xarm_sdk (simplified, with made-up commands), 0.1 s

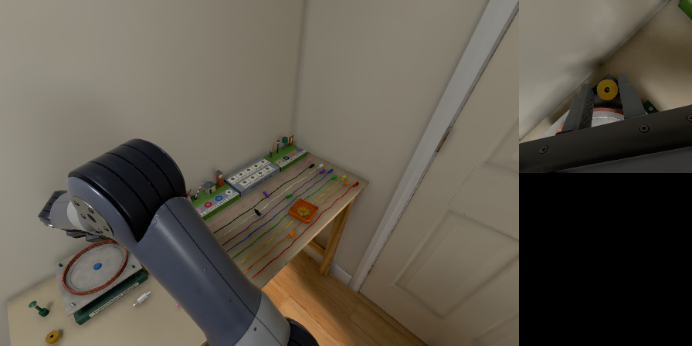R 618 137 871, 43 -19 -88, -41 -91 -1, 32. Base. Camera 5 97 1428, 59 -52 -62, -66 -75 0
arm.set_servo_cartesian([618.4, 137.2, 871.1, -179.6, -28.3, -24.6])
arm.set_gripper_position(243)
base.move(0.0, 0.0, 0.0)

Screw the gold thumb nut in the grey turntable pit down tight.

arm.set_servo_cartesian([617.9, 136.6, 872.4, -179.7, -28.3, -4.0])
base.move(0.0, 0.2, 0.0)
